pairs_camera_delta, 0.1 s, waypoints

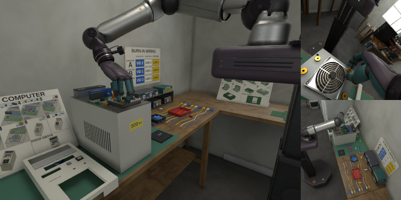R -97 -3 577, 1 96 27, 80 15 -58, 22, tips 15 28 124, 24 65 125, 6 65 126, -10 40 66, -21 39 60. Base. Camera 422, 0 -97 -26

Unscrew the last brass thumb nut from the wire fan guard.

position x=+0 y=+0 z=+0 rotation rx=+0.1 ry=+0.8 rz=+0.6 grip=+1 thumb thumb_x=+0 thumb_y=-1 thumb_z=+0 index index_x=+1 index_y=+0 index_z=+0 middle middle_x=+0 middle_y=+0 middle_z=+0 ring ring_x=+0 ring_y=+0 ring_z=+0 little little_x=+0 little_y=+0 little_z=+0 | base forward=+0 left=+0 turn_left=+0.0
